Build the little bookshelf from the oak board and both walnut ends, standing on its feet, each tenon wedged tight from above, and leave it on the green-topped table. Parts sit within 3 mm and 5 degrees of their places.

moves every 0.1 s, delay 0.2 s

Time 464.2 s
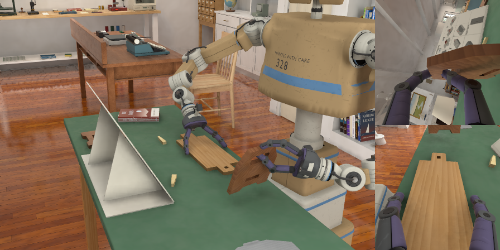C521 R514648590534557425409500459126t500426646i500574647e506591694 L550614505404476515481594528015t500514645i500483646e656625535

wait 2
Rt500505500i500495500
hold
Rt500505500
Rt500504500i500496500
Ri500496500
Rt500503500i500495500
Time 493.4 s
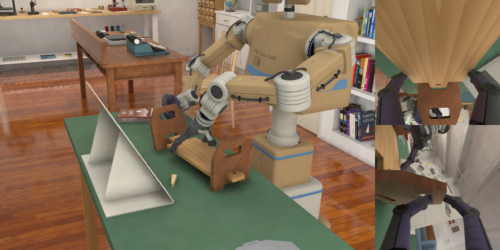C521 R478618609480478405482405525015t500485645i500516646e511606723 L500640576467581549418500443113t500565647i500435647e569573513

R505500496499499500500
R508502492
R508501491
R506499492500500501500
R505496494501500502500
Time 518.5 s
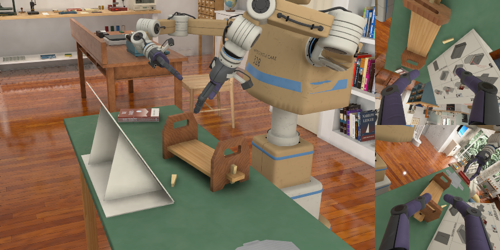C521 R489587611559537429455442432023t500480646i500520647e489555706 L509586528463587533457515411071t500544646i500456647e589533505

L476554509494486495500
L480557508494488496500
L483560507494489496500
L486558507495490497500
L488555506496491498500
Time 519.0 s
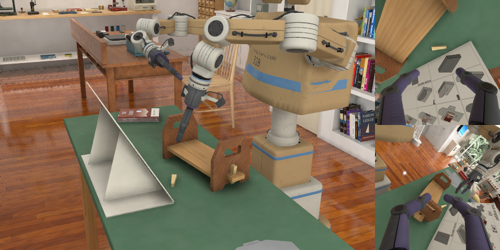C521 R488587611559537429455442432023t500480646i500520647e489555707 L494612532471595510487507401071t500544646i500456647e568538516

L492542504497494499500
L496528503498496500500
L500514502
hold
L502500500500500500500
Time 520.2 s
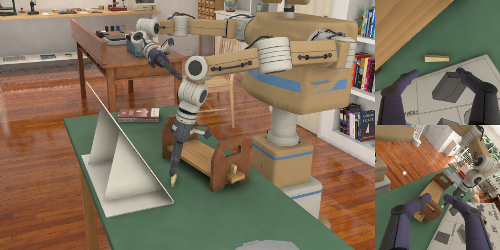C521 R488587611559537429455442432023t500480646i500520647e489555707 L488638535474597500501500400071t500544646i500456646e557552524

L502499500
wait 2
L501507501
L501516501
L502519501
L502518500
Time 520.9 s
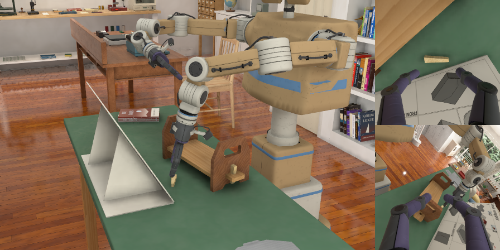C521 R488587611559537429455442432023t500480646i500520647e489555707 L488639534474597500501500400071t500544646i500456647e557553524

L502515500
L502510500
hold
L501500501
hold
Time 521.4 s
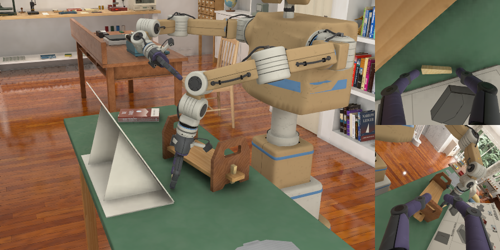C521 R488587611559537429455442432023t500480646i500520647e489555707 L488649534474597500501500400071t500544646i500456647e556559525

hold
Lt500496500i500505501
Li500505500
Lt500495499
Lt500495500i500505500
Lt500495500i500505500
Lt500495500
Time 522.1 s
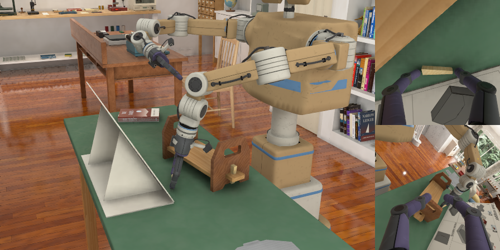C521 R488587611559537429455442432023t500480646i500520647e489555707 L488649535474597500501500400065t500541646i500459646e556559525

Lt500495500i500505500
Lt500495500i500505500
Lt500499500i500502500
Lt500494499i500511499
Lt500488497i500519497
Lt500484496i500525495
R502498500500500501500 L502499500
R502494499499501503500 L502496500t500484496i500525494
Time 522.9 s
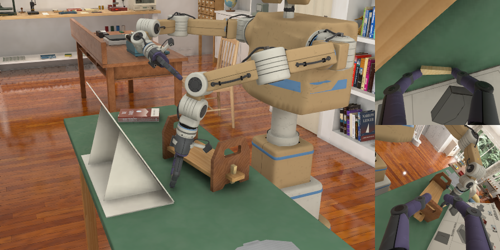C521 R488587611559537429455442432023t500480646i500520647e489555707 L488649535474597500501500400055t500534646i500463646e556559525

R501488498497502507500e501493506 L502491500
R502480497496503513500e502488510 L502482503501499501500
R503474495495504518500e503484512 L502473507503497502500
R503472494495505521500 L502465515506493504500e507482493
R502475494495505523500 L501459523510490505500
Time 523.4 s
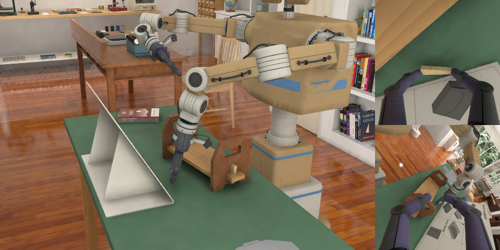C521 R488581610551542425462433436023t500480646i500520647e489553710 L488644535473596501502501400054t500534646i500463646e556557524

R501479493495505525500 L501455528513487506500
R501483493496505525500 L500455531515485506500
R502489492498504525500 L500455535517484506500
R502495493499504525500e503484500 L501458536518484505500
R501500493500504525500e502486497 L501460536519485505500
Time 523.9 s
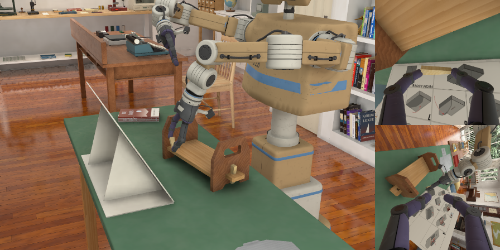C521 R487570606523552418491417445023t500480646i500520647e492544716 L487622550462591513523523406054t500534646i500463646e562549519

R501504493501504525500e501489494 L500461537521485505500
R502511492503503525500e500491489 L500464538522484504500
R502515492504503525500e500490485 L500467540523484503500
R502518493504503523500 L500471541524485502500
R502519494504503521500 L500476538523487502500
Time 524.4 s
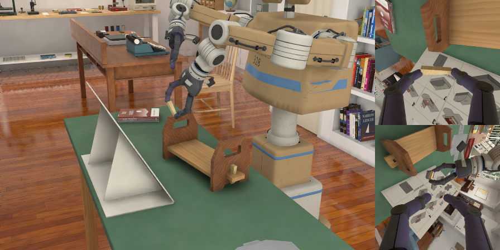C521 R487574601492558419525422442023t500480646i500520647e493537714 L487601570448579531545557431054t500534646i500463646e566546515

R502516495504502516500 L500482530518490502500
R501511497503502510500 L501489519512494501500
R501505499 L501494510
R501501500 L501498503502500500500
hold
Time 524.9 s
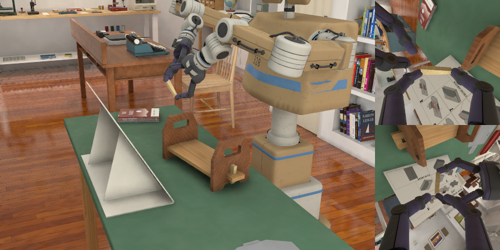C521 R486582599472558424544437436023t500480646i500520647e493535706 L486591586439566544554575462054t500534646i500463646e565551515

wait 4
R502498500
hold
hold
hold
R500502497
R498505494
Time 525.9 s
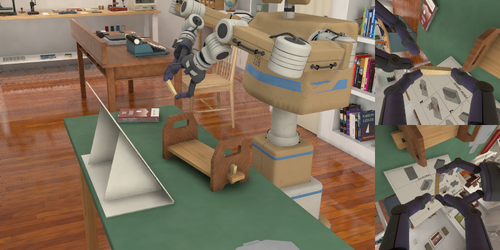C521 R486582599472558424543437436023t500480646i500520647e493535705 L486591586439566545554575462054t500534646i500463646e565551515

R497508490
R496509487
R496508488499500501500
R498505492
R500502497
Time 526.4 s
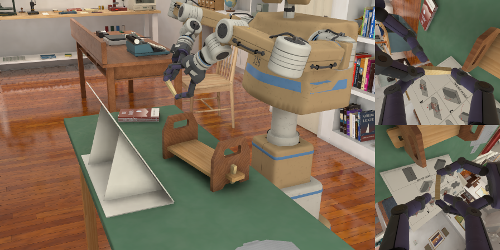C521 R484586594472558424543437436023t500480646i500520647e491537701 L486591586439566544554575462054t500534646i500463646e565551515

hold
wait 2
Rt500506500i500495500
hold
Rt500506500i500495500
Rt500506500i500494500
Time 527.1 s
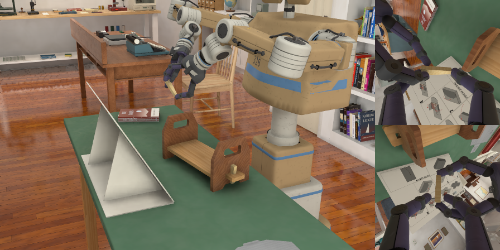C521 R484588592472557423544436436022t500481646i500519647e491539699 L486591586439566545554575462054t500534646i500463646e565551515

Rt500506500i500495500
Rt500506500i500494500
Rt500506497i500491496
Rt500516491i500476487
Rt500524485i500464477
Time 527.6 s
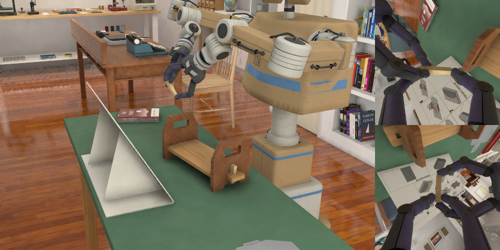C521 R484588592472557423544436436008t500489647i500513648e491539699 L486591586439566544554575462054t500534646i500463646e565551515

Rt500527484i500462475
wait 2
Lt500492499i500513498
Lt500501500i500501500
Lt500502500i500498500
Lt500504500i500496500
Lt500509500i500492500
Lt500509500i500492500
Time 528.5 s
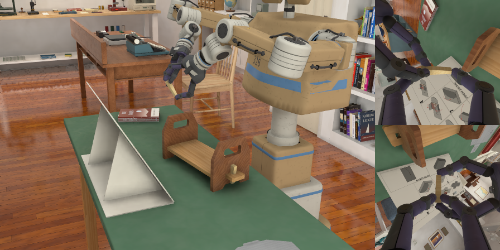C521 R484588592472557423544436436005t500490646i500512646e491539699 L486591586439566545554575462057t500536646i500462646e565551515

Lt500506500i500496500
Li500500501
L503496500i500502500
L507493497
R501497501500499501500 L512487493
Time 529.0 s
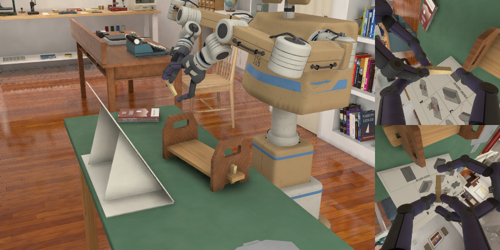C521 R484588592472557423544436436005t500490646i500512646e491539699 L486591586439566545554575462073t500545646i500455646e565551515

R502494501501496502500 L518481488
R502489502502490506500 L520480488
R502483503504482511500 L517482490
R502481505505475515500e503492514 L511487493
R502483507505472518500 L505493497
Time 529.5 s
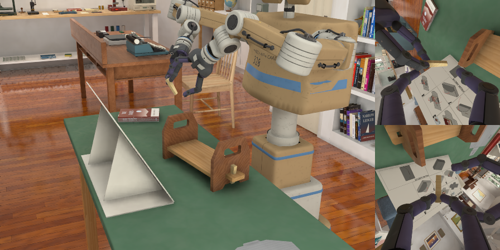C521 R484586592475558422551439439005t500490646i500512646e491539701 L493585581439566544554575462072t500545646i500457646e571548511

R502488507503470520500 L502497500
R502495506502469520500
R502501506501469520500
R502507506499469520500
R502513506497469520500
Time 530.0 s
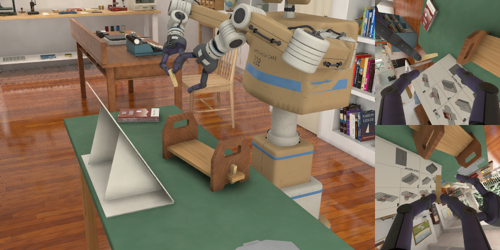C521 R485579595496559419590467472005t500491646i500512646e492536707 L495582579439566545554575462072t500545646i500457646e573546509

R502519506495470519500e497510499
R503526506493470519500e496513497
R503532506492471519500e495517493
R503537504492474517500e495518487
R504541501493480513500e495522485
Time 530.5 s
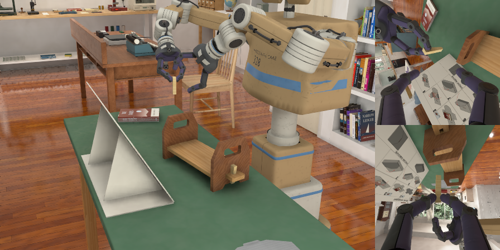C521 R486588598521557421596502527005t500491646i500512646e491541708 L495582579439566544554575462072t500545646i500457646e573546509

R505542498495487509500e495523486
R506542496498494504500
R506539494
R506537494500500501500
R506530495
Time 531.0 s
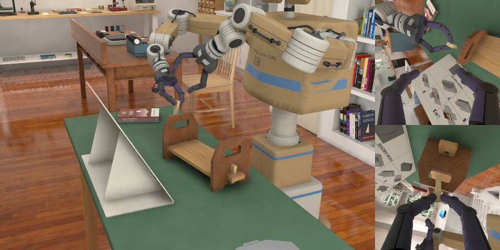C521 R488610598535555424580525555005t500491646i500512646e489552702 L495582579439566544554575462072t500545646i500457646e573546509

R504521497
R503512498
hold
hold
hold
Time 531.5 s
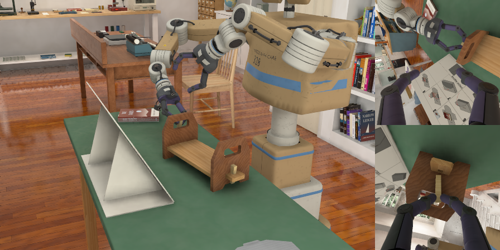C521 R490625595535555424580525555005t500491646i500512646e488561697 L495582579439566545554575462072t500545646i500457646e573546509

hold
hold
R500498501
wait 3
R502503499501498500500
R502507497502496500500
R502506497
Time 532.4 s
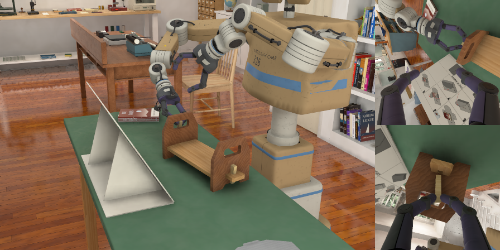C521 R490625595534555424580526555005t500491646i500512646e488561697 L495582579439566545554575462072t500545646i500457646e573546509

R502503499t500525485i500462474
hold
R502500501
R502499502501500500500
R502499501502500498500
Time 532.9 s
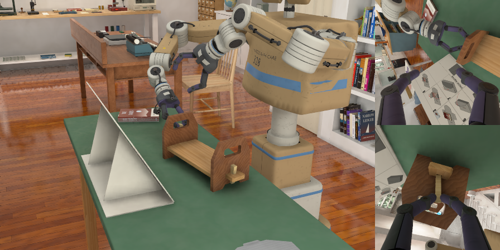C521 R491628594537557426578524558005t500491645i500512646e488562694 L495582579439566545554575462072t500545646i500457646e573546509

R501498500503500496500
R499499499504500495500
R497500498505500492500
R496502496507500490500
R495503496508500490500
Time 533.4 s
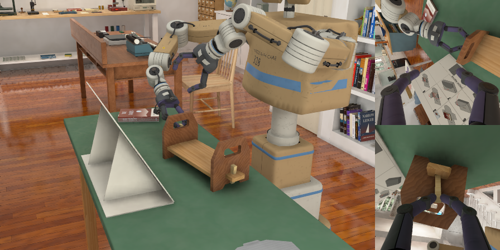C521 R491628594540558429579518559005t500491645i500512646e488562692 L495582579439566545554575462072t500545646i500457646e573546509

R496502497507500491500
R498501498504500494500
hold
hold
hold
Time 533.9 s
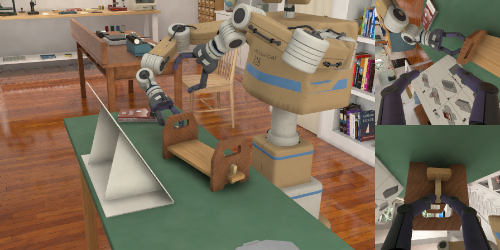C521 R488630592550558435580498560005t500491645i500512646e490564682 L495582579439566545554575462072t500545646i500457646e573546509

hold
R502504501
R502509501
R502510500
R502509500499500501500
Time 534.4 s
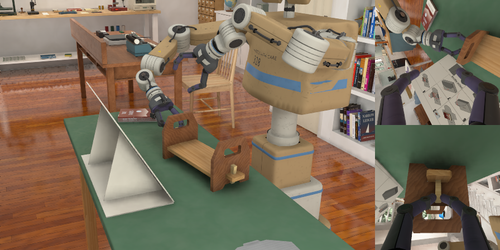C521 R488632592550558436580498560005t500491645i500512646e490565681 L495582579439566545554575462072t500545646i500457646e573546509

R502506501
R501504501
hold
R501500501
hold
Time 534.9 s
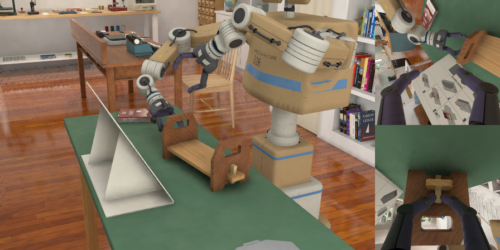C521 R489636591549558435580499560005t500491645i500512646e491568680 L495582579439566545554575462072t500545646i500457646e573546509

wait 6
R501499502
hold
hold
Rt500513494i500478489
Rt500500501i500499500
Rt500498500i500502500
Rt500496500i500504500
Rt500489499i500510499
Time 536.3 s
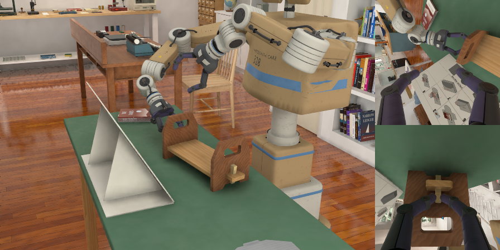C521 R489636592549558435580499560006t500490646i500512647e491568680 L495582579439566545554575462072t500545646i500457646e573546509

R502498501t500486499i500513499
Rt500490500i500509500
Ri500504500
hold
hold
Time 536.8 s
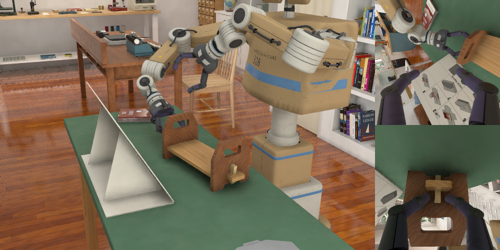C521 R489636592549558435580499560032t500476645i500524646e491568680 L495582579439566545554575462072t500545646i500457646e573546509

R500497503 L503498501
R498494506 L505496500
R495488512 L508494499
R493481519 L512491498
R495471526 L516488497
R501461532 L520486496
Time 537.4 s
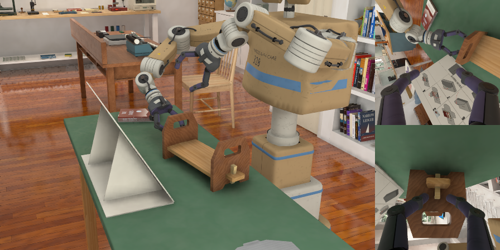C521 R487633595549558435580499560033t500475646i500525646e490567682 L498580578439566545554575462072t500545646i500457646e575546509

R506456535 L520487496
R508452537 L518487496e514492494
R508459531 L514490497
R507471522 L510493498
R504483512 L505496499
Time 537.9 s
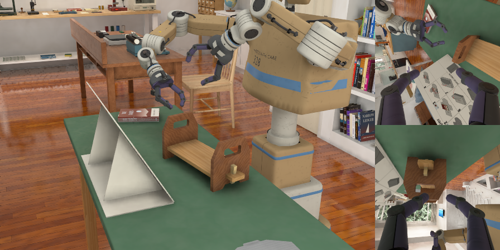C521 R488612612548558434581500559033t500475646i500525646e489553703 L507574576439566544554575462072t500545646i500457646e582542505

R502492505
hold
hold
L502498501
hold
hold
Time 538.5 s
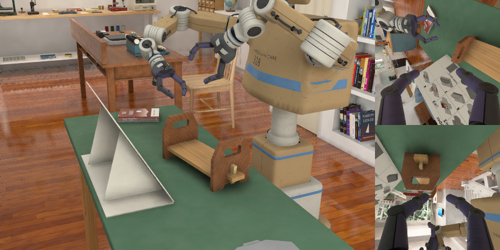C521 R489606617549558435580499560033t500475646i500525646e490548710 L508573575439566545554575462072t500545646i500457646e584541504

R502499500
hold
R501499500
L502498501
hold
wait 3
